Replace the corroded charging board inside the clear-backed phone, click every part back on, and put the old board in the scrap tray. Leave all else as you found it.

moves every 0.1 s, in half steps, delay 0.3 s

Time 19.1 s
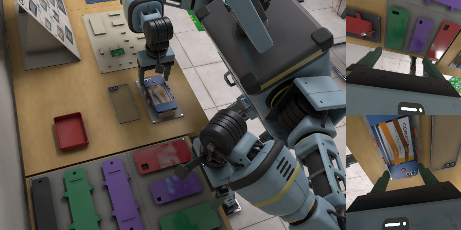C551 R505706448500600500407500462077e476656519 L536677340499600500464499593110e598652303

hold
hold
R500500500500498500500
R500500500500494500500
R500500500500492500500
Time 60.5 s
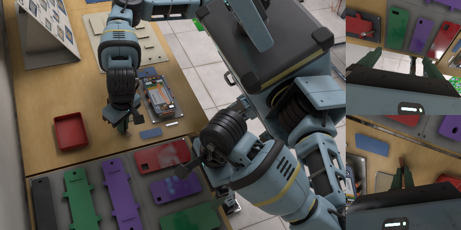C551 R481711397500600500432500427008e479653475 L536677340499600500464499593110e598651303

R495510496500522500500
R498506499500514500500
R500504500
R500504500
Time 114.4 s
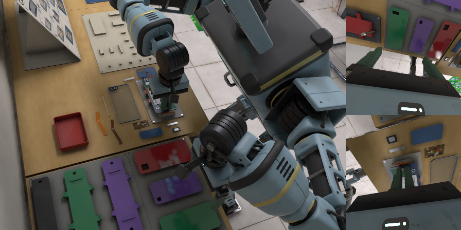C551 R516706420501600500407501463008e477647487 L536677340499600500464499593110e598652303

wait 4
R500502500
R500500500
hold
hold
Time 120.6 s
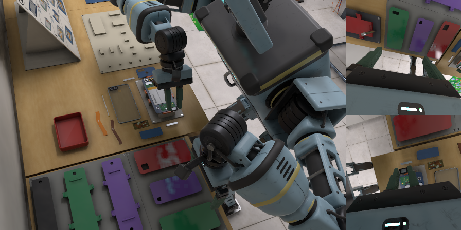C551 R521700419515590460407499463023e474655508 L536677340499600500464499593110e598652303

R499506502
hold
R500502500
hold
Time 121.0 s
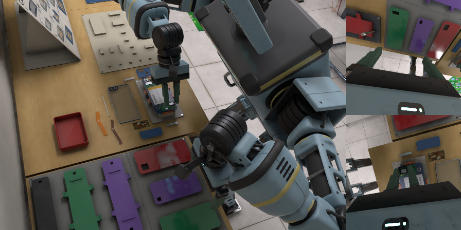C551 R520701421515591460407500463023e474656510 L536677340499600500464499593110e598652303

hold
hold
hold
hold
R501506498500498500500
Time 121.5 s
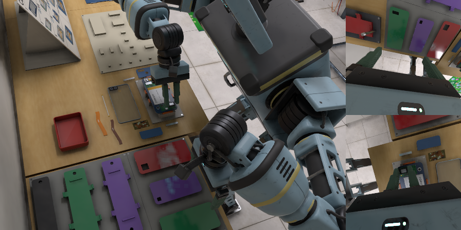C551 R520702421515591460407500463023e474656510 L536677340499600500464499593110e598652303

R503512499
R502512501500498500500
R500508500
R500508500
R500506500
R500504500
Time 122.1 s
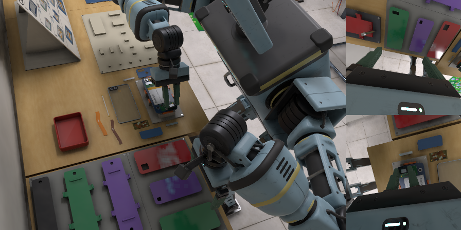C551 R521704421516591461408500462023e474658510 L536677340499600500464499593110e597652303

hold
hold
R500504500
hold
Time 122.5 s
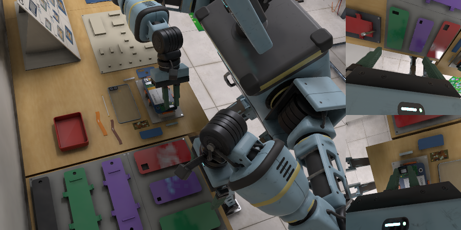C551 R521705421516590461408500462023e474658510 L536677340499600500464499593110e598652303

hold
R500502500
R500500500500500500515
R500498500500500500506
hold
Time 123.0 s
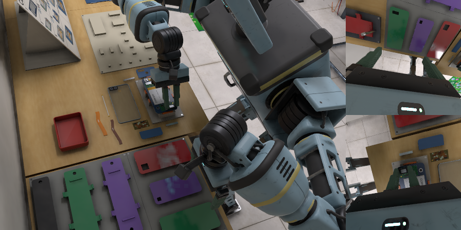C551 R521705421516590461408500462023e474658510 L536677340499600500464499593110e598652303

hold
hold
hold
R498498499
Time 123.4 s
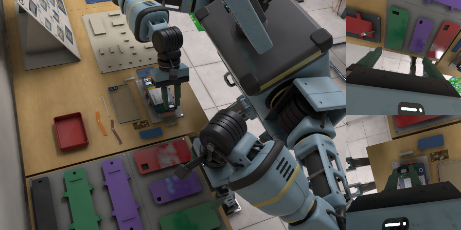C551 R521704421516591461408500462029e474658510 L536677340499600500464499593110e598652303

R494490500502500501500
R487482500506500502500
R470478500511500504500
R450478504515500505481
R429480505517500506500e502476501
R414484505517500506500e504476501 Le500500500
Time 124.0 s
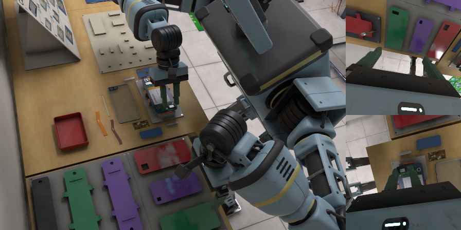C551 R518702421515592463408500462029e474655509 L536677340499600500464499593110e598652303

R410490505516500508500
R408498505516502508500
R407506507519502506500
R408506505516500508500
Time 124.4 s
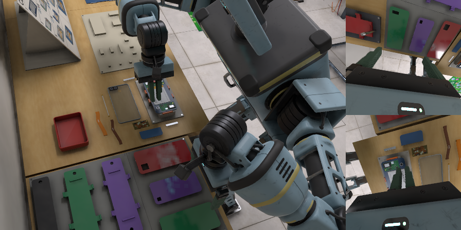C551 R502698422511596475408500462010e475651510 L536676340499600500464499593110e597652303

R410514505516500508500
R411520506516502508500
R425528504516502508500
R442532504516500508500
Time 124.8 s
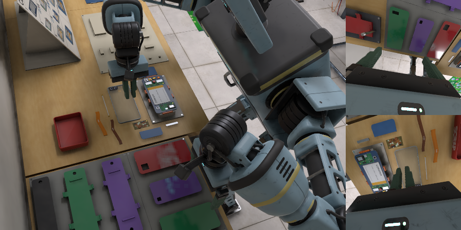C551 R479699423505599489407500462010e475651506 L536677340499600500464499593110e597652303

R468528502511500506500e500500481
R487520500
R498512499
R500506500
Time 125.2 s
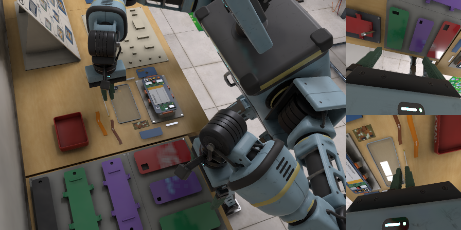C551 R466706424500600500407500463010e474652501 L536677340499600500464499593110e597653303

R500502500
hold
hold
hold
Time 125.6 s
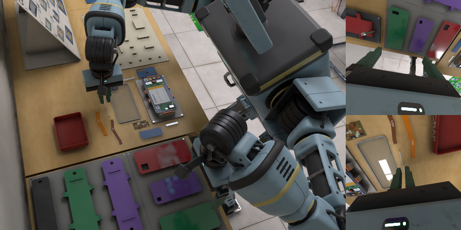C551 R466707424500600500407500463010e474652501 L536677340499600500464499593110e597653303

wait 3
R500514500
R500528500501500498500
R500528500
R500520500
R500510500
R500506500
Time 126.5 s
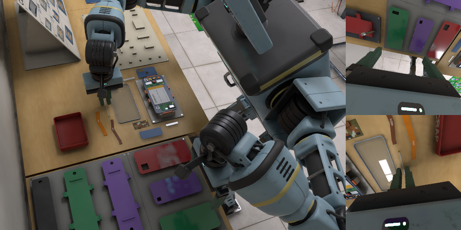C551 R466712424501600500407501463010e474655500 L536677340499600500464499593110e597653303

hold
hold
R500500500502500501497
hold
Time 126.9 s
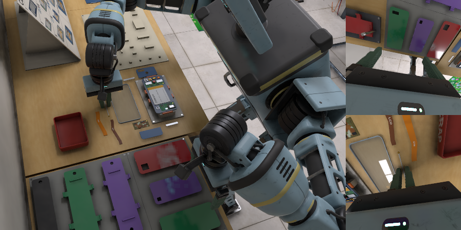C551 R466713424501600500407501463010e474655500 L536677340499600500464499593110e597653303

R500500500500500500497
hold
hold
hold
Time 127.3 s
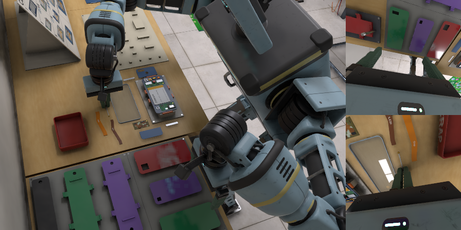C551 R466713424500600501407501463002e474655500 L536677340499600500464499593110e597653303

R502490501
R506480502500500500504
R518468504
R533460507
R557458513500498500500
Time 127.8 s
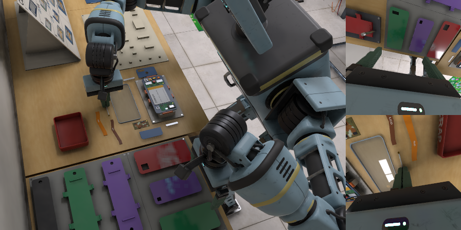C551 R467710424500600500407501463001e474654500 L536677340499600500464499593110e597653303

R576462517
R583472522e504474518
R587480523
R590488522
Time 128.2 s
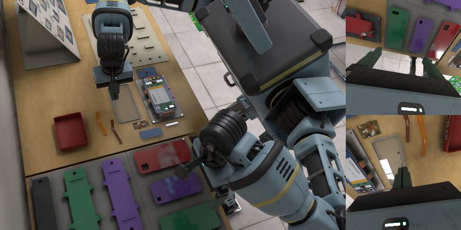C551 R481702427500600500407500462001e475650504 L536677340499600500464499593110e597653303

R590492522500500500500
R590498522
R588502521
R576508517e503488484
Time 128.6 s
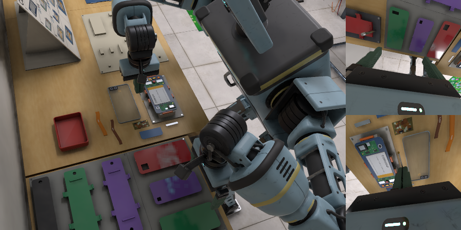C551 R498699432500600500407500462001e475646506 L536677340499600500464499593110e598652303

R563514515
R539516509
R520512505
R508510503
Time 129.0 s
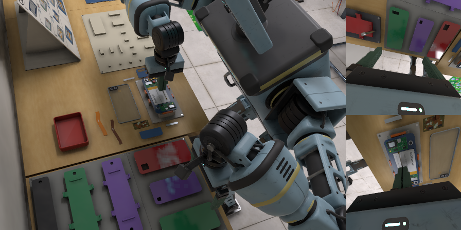C551 R516701437500600500407500462001e476644503 L536677340499600500464499593110e597653303

hold
R501502498
hold
hold
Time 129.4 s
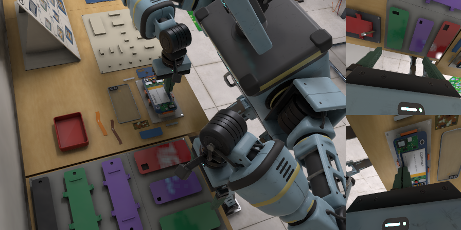C551 R517703437500600500407500462001e476645502 L536677340499600500464499593110e597653303

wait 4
R497506501
R497510501499498502500
R499510502
R500508500
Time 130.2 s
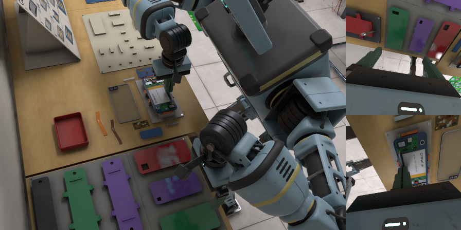C551 R517704437500600500407500462001e476645502 L536677340499600500464499593110e597653303

R500506500
R500504500
hold
R500502500500500500514
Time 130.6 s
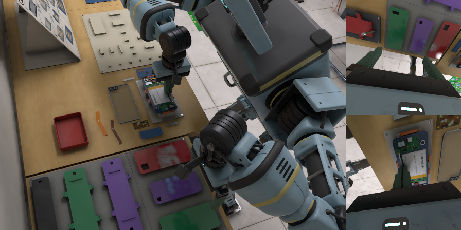C551 R517705437500600500408500462001e475646502 L536677340499600500464499593110e597653303

R500500500500500500508
R500500500
hold
hold
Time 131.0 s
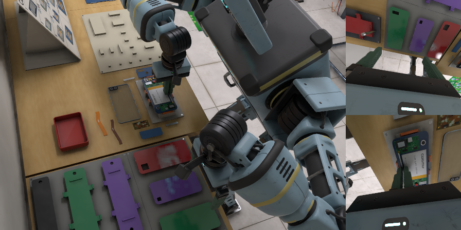C551 R517706437500600500408500462013e475646502 L536677340499600500464499593110e597653303

R502496501
R504494501
R511496504
R519502506
R513504504
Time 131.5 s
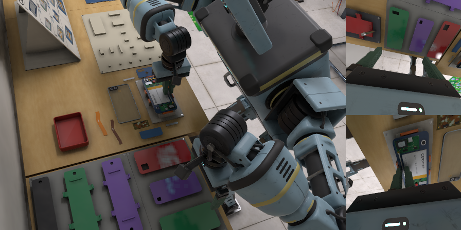C551 R517705437500600500408500462009e475646502 L536677340499600500464499593110e597653303

R506504502
R500504500
R500504500
hold
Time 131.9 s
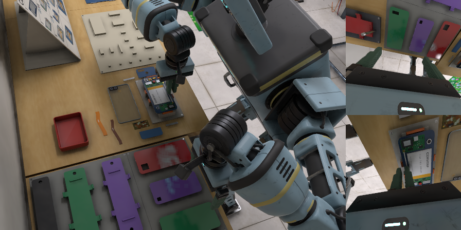C551 R520705438499600500408499462009e475646501 L536677340499600500464499593110e597653303

hold
R500502500
hold
hold
R500498500
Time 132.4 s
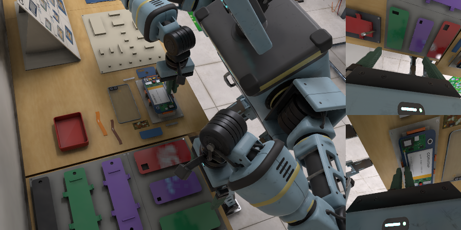C551 R520706438499600500408499462009e475646501 L536677340499600500464499593110e597653303

R498492499
R493484496
R484478490500498500500
R468478481500496500500
R449478470500494500508e501490504
R427482459500492500500
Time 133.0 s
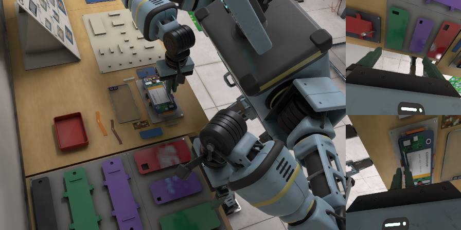C551 R519703437500600500408500461009e476645501 L536677340499600500464499593110e597653303

R412486449500492500500
R409492446500494500500
R407496445500494500500
R407502445500492500500
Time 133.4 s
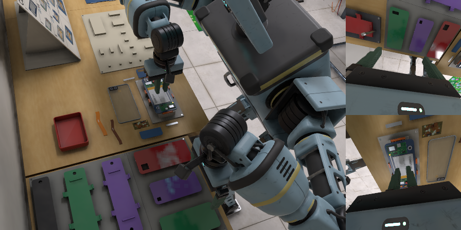C551 R506699430500600500410500457017e476645500 L536677340499600500464499593110e598652303

R407506445500492500500e503508461
R407512443499492502500e505508455
R411518445499494502500e506514445
R423528453499494502500
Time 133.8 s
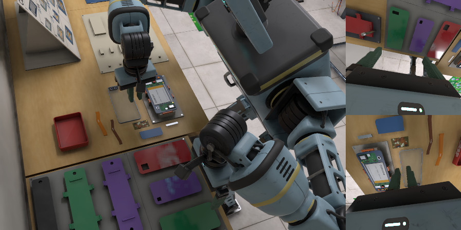C551 R485699417501600500412501452017e476647493 L536677340499600500464500593110e597653303

R440532465499494502500
R465528480499496502500
R485522489
R497514497
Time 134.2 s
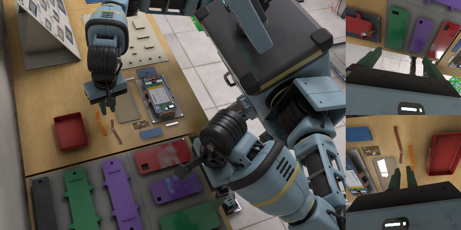C551 R466704406500600501415501447017e477651482 L536677340499600500464500593110e597652303

R501508498
hold
hold
R500500500
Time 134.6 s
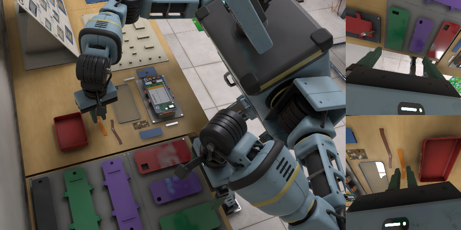C551 R464707405500600500415500447017e477653480 L536677340499600500464499593110e597652303

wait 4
R500512500
R500524500498500499500
R500526500
R500518500
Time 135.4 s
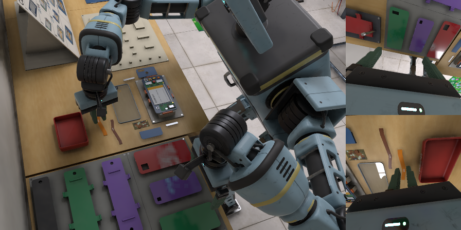C551 R464708404500600500415500447017e477654480 L536677340499600500464499593110e598652303

R500512500
R500506500
hold
R500502500500500500492
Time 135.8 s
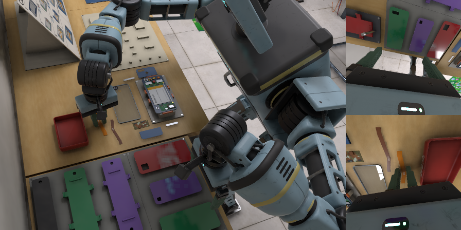C551 R464713404500600499415500447017e477656481 L536677340499600500464499593110e598652303

hold
R500500500
hold
hold
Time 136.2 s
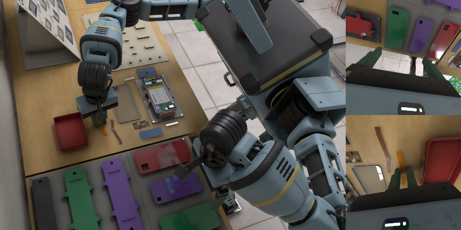C551 R464713404500600499415500447011e477656481 L536677340499600500464499593110e598652303

hold
R502490501
R505478504
R518466510
R535460520
R554460533
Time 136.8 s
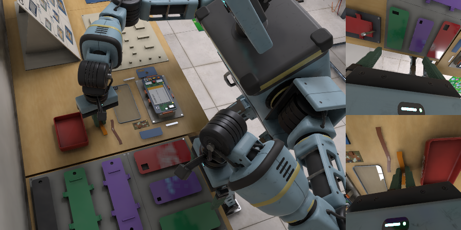C551 R465710405500600499415499447011e477655481 L536677340499600500464499593110e598652303

R569466545
R578474550e497476547
R582480551
R584488552
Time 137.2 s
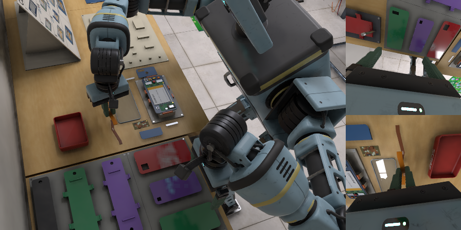C551 R476703412500600499415499447011e476650489 L536677340499600500464499593110e598652303

R584494552501498498500
R584498552
R583502549e501492522
R574508544e503488516
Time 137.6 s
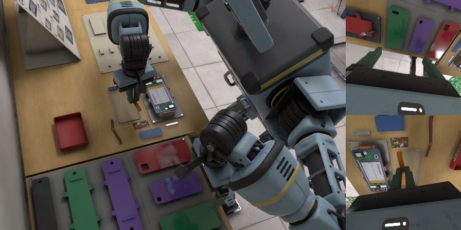C551 R494699423500600499416499446011e475647499 L536677340499600500464499593110e598652303

R559512537e501498511
R538514524e498506506
R518512510
R507512504
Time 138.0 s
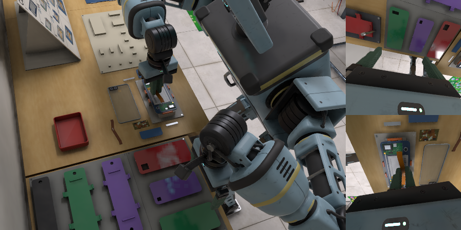C551 R511701434500600499416499446011e475646503 L536676340499600500464499593110e598652303

R502506501
hold
hold
hold
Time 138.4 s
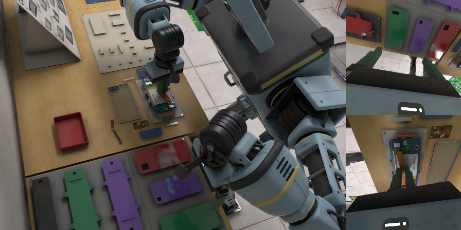C551 R512703435500600499416500446011e475647503 L536677340499600500464499593110e598652303

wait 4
R500506500501500503500
R500512500
R500512500
R500508500
R500504500
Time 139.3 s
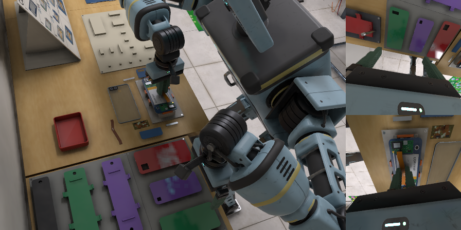C551 R512704435500600500416500446011e475647502 L536677340499600500464499593110e598652303

R500502500
R500502500
R500502500500500500506
hold
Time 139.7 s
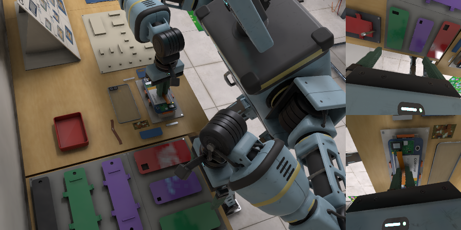C551 R512705435500600500416500446011e475648502 L536677340499600500464499593110e598652303

hold
R500496500
R497494497
R488496492
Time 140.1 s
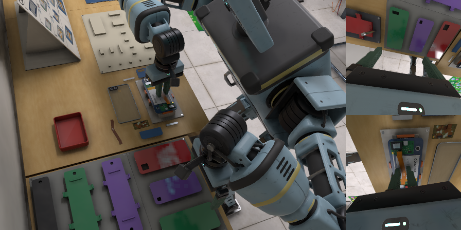C551 R512706435500600500416500446017e475648502 L536677340499600500464499593110e598652303

R483498488502498501500
R488502492
R497504497
R498504499
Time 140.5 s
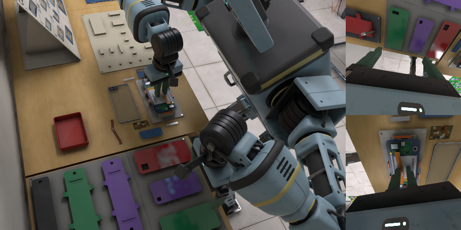C551 R510705433499600500416500446017e475648501 L536677340499600500464499593110e598652303

R500504500
R500504500
hold
hold
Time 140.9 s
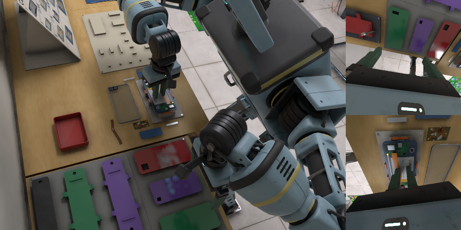C551 R509705433499600501416500445017e475648501 L536677340499600500464499593110e598652303

R500498500
R498494499
R496484494
R491478489
